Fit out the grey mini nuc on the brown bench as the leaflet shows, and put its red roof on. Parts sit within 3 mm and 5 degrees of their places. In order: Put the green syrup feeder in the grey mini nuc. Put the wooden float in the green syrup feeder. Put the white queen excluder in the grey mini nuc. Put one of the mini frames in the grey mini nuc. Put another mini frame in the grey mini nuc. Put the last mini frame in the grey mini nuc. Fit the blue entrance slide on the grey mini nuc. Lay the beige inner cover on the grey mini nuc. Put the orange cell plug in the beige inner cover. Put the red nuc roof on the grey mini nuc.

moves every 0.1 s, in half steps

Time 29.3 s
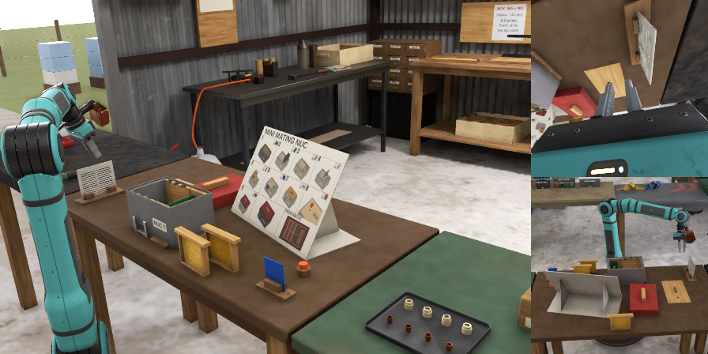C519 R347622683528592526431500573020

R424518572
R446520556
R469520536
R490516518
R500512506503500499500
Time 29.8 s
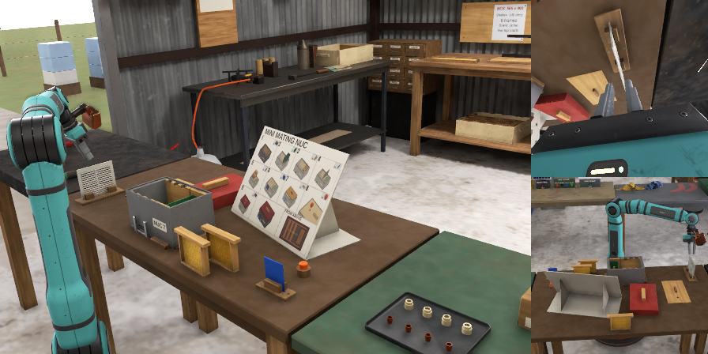C519 R338627693528592526431500573020

R502506501
hold
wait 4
R501498496
R502496494
hold
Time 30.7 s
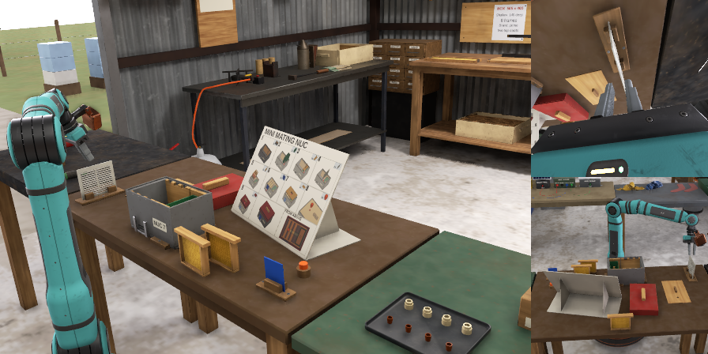C519 R338628694529592527431500573020

hold
hold
R504512501500498500512
R509526505
R511538510
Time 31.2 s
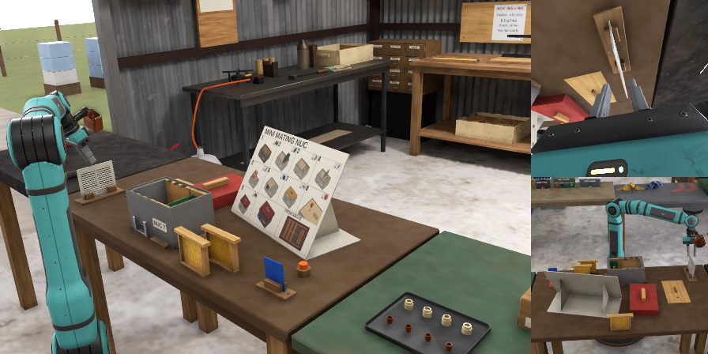C519 R339631694528592527431500572032

R513540511
R512538508
R510534508
R507524504
R505516504
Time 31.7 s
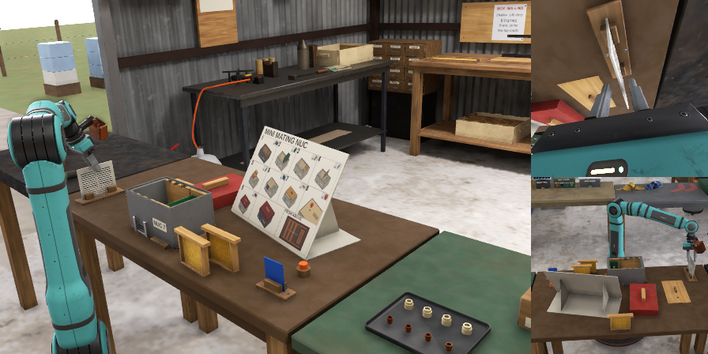C519 R341639697528592527431500572032

hold
R503500499
hold
hold
R499498497500500500468
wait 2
R501496496
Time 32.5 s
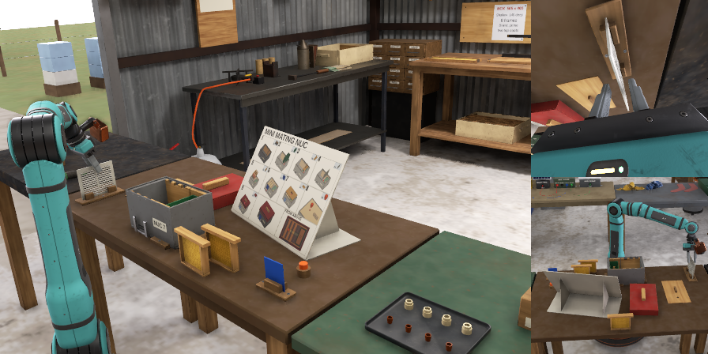C519 R342640697528592527431500572032

hold
hold
hold
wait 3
R501480498
R501458498
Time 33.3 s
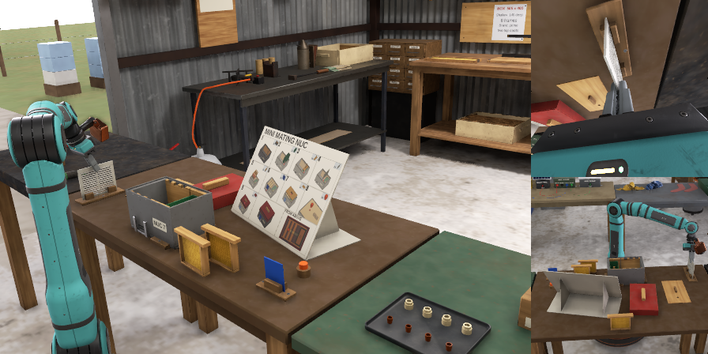C519 R342639697528592527431500572002

R501428496
R502406494
R515392480
R533392464
R554406444
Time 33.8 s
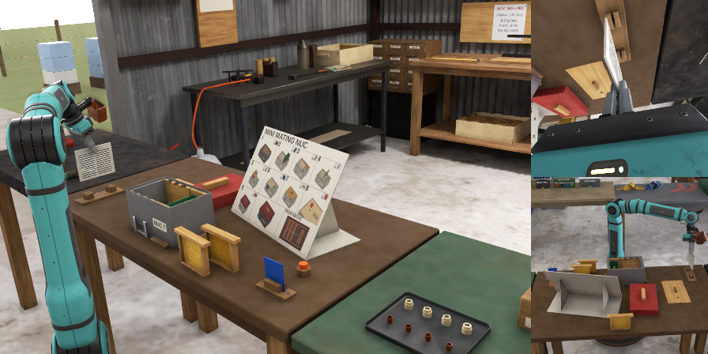C519 R345620694528592527431500572002

R567424429
R577444420
R582456416
R585466414
R586470412
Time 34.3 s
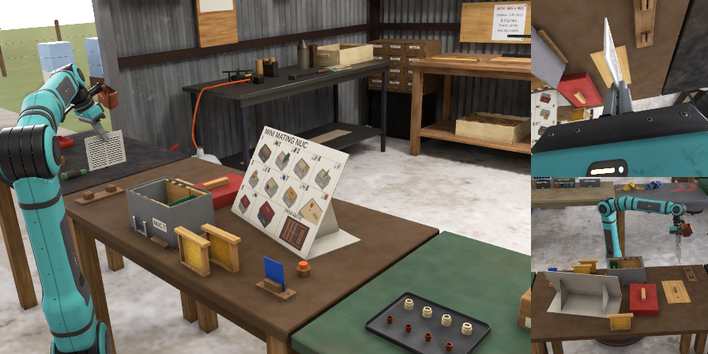C519 R362607677528592527430500572002

R586476410
R586480410
R586484410
R586488410
R586490410
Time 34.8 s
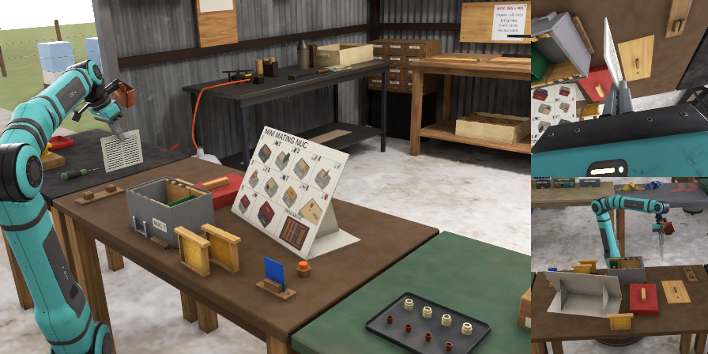C519 R382603657528592527430500572002

R586492412
R588490413
R588492413
R586492412
R583494414
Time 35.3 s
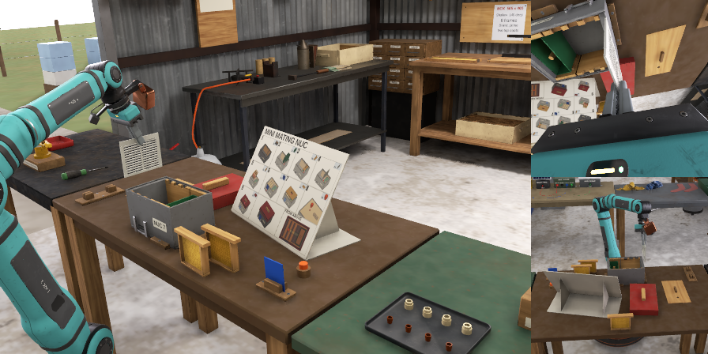C519 R402601637527592528430499572002

R580496417
R579498421
R577502424
R574504428
R562510438
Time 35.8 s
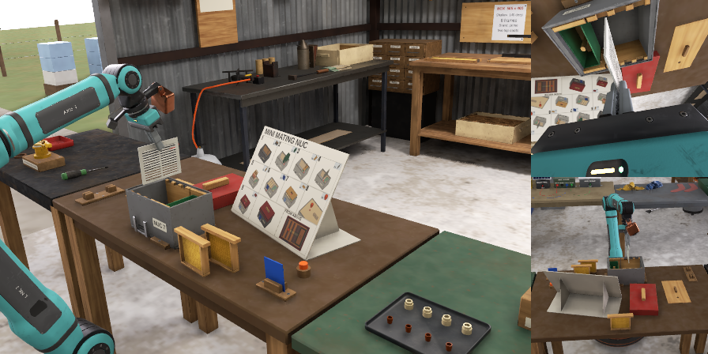C519 R420601619528592528430499572002

R547516452
R528518471
R514514488
R505508497
R500506500
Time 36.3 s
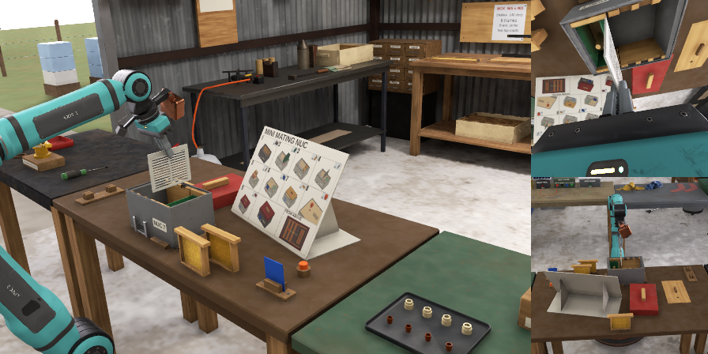C519 R427605612528592527431500572002

hold
hold
hold
R501498498
hold
R500504500
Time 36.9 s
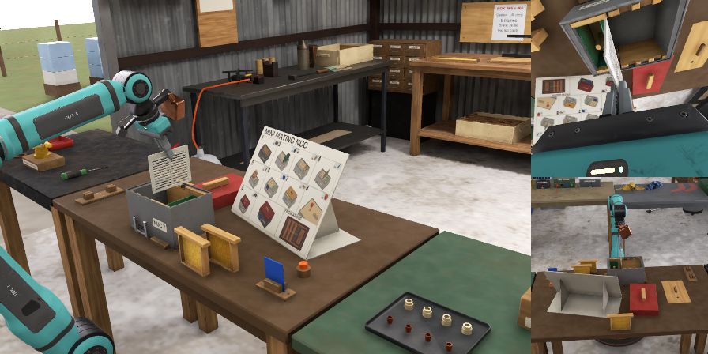C519 R427605612528592527431500572002

R498512499
R498520499499500502500
R498522499
R500522500
R500520500
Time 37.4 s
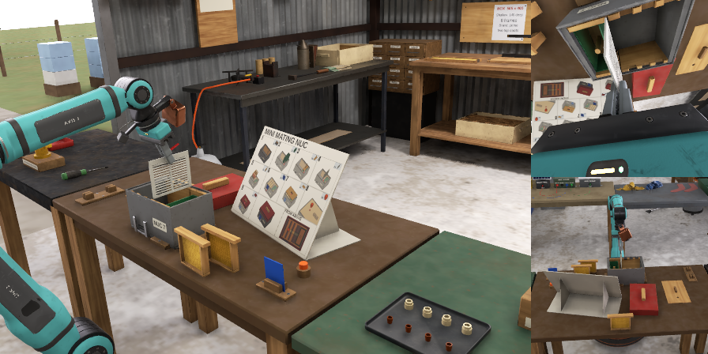C519 R427610613528592527431500572002

R498520499
R498520499
R498532499
R500550500
R500566500
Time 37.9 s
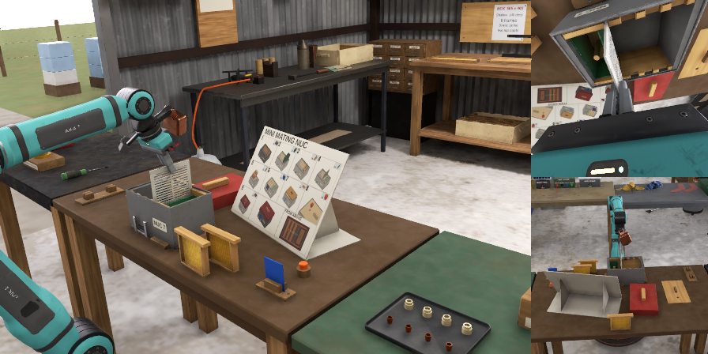C519 R427617613528592527431500572002

R501572498
R501574498
R499574497
R499566497
R499554497
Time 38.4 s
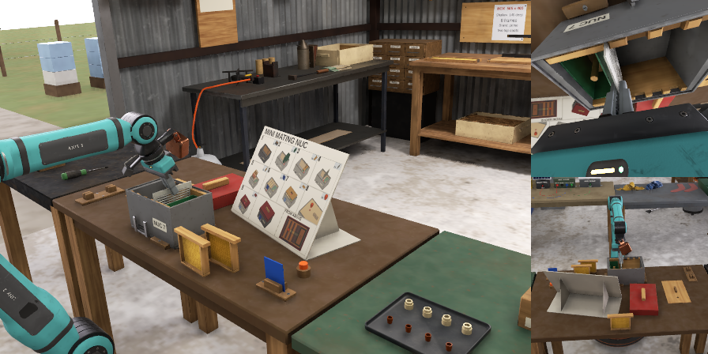C519 R427635613527592527431500572002

R500540500
R500526500
R501514498
hold
hold
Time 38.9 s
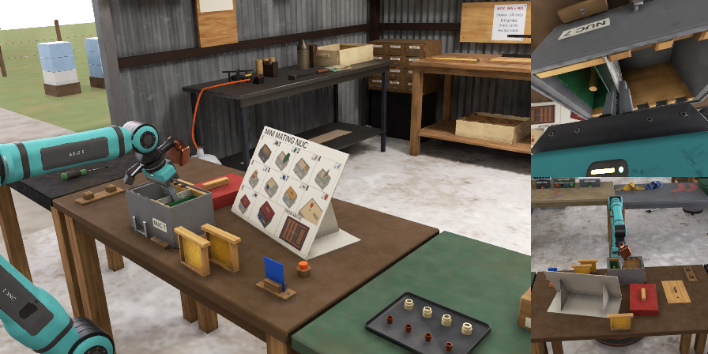C519 R427640613528592527431500572002

hold
R501500498500500500510
hold
R500498500
hold
hold
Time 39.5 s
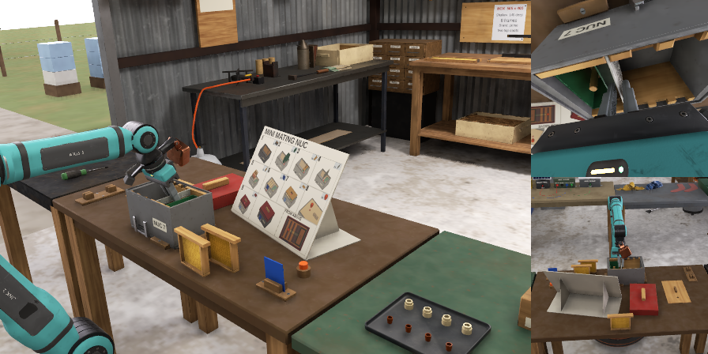C519 R427640613528592527431500572012

hold
hold
hold
hold
R497500501
hold
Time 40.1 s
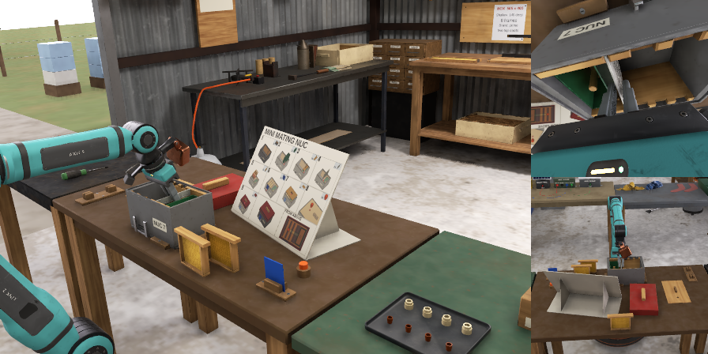C519 R427640613528592527431500572012

hold
hold
R500480500
R500458500
R500426500
